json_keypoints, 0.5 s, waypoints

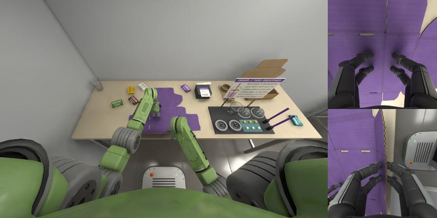R 373 -72 53, 22 0 -98, -98 -1 -22, 0, tips 18 -5 145, 18 7 146, -18 8 146, -18 -5 145. L 548 54 21, 6 -11 -99, 100 2 6, 40, tips 18 28 147, 18 -28 146, -18 -28 146, -18 28 146. Base. Head 0 57. Camera 97 -1 780, 55 0 -84, 0 -100 0
{"right": {"points": [346.7, -72.3, 170.5, 383.0, -72.1, 55.6, 363.5, -72.3, 51.2], "thumb": [18.4, -5.1, 145.3], "index": [18.4, 7.3, 146.4], "middle": [-18.4, 7.8, 146.1], "ring": [-18.4, -4.9, 145.1]}, "left": {"points": [540.8, 67.2, 140.3, 578.0, 54.4, 23.0, 518.3, 53.4, 19.4], "thumb": [18.4, 28.1, 146.8], "index": [18.4, -27.7, 146.2], "middle": [-18.4, -28.3, 146.5], "ring": [-18.4, 27.5, 146.4]}, "base": [0.0, 0.0, 0.000], "head": [0.001, 0.995]}

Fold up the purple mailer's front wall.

{"right": {"points": [435.1, -71.0, 175.4, 417.1, -71.1, 56.3, 397.7, -71.1, 60.9], "thumb": [18.5, 20.6, 128.6], "index": [18.4, -32.7, 116.4], "middle": [-18.4, -31.5, 117.2], "ring": [-18.4, 30.0, 120.1]}, "left": {"points": [538.4, 69.1, 127.0, 577.3, 54.7, 10.3, 516.5, 53.9, 6.1], "index": [18.4, -28.6, 150.1], "middle": [-18.4, -28.0, 146.4], "ring": [-18.4, 28.1, 145.8]}, "base": [0.0, -0.1, 0.000]}
